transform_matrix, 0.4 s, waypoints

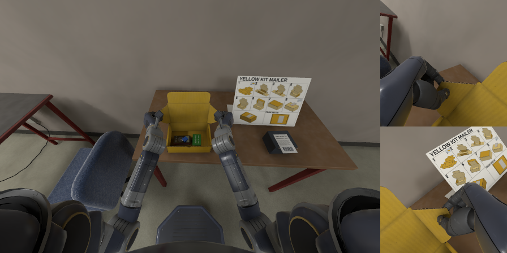R 572 -139 182, 80 38 -47, 47 -88 9, 0, tips 15 43 122, 16 53 125, 6 45 63, -10 42 57, -22 41 51. L 569 153 183, 81 -36 -48, -45 -89 -9, 0, tips 14 -43 122, 16 -54 125, 7 -45 63, -10 -43 56, -22 -41 51. Base. Head 0 52. Camera 108 0 664, 62 0 -78, 0 -100 0
right matrix: 0.379 0.473 0.795 0.572 0.295 -0.876 0.381 -0.139 0.877 0.090 -0.472 0.182; gripper: 0.000; thumb: 0.015 0.043 0.122; index: 0.016 0.053 0.125; middle: 0.006 0.045 0.063; ring: -0.010 0.042 0.057; little: -0.022 0.041 0.051
left matrix: 0.390 -0.447 0.805 0.569 -0.286 -0.890 -0.355 0.153 0.875 -0.091 -0.475 0.183; gripper: 0.000; thumb: 0.014 -0.043 0.122; index: 0.016 -0.054 0.125; middle: 0.007 -0.045 0.063; ring: -0.010 -0.043 0.056; little: -0.022 -0.041 0.051
base: 0.000 0.000 0.000
head: -0.001 0.899

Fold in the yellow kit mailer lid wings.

right matrix: 0.386 0.455 0.803 0.562 0.292 -0.885 0.362 -0.119 0.875 0.095 -0.474 0.182; thumb: 0.015 0.041 0.122; index: 0.017 0.055 0.125; middle: 0.006 0.045 0.064; ring: -0.009 0.041 0.057; little: -0.021 0.041 0.051
left matrix: 0.397 -0.428 0.812 0.559 -0.283 -0.899 -0.336 0.133 0.873 -0.096 -0.478 0.183; thumb: 0.014 -0.042 0.122; index: 0.016 -0.056 0.125; ring: -0.010 -0.042 0.056; little: -0.021 -0.041 0.052
head: 0.005 0.899
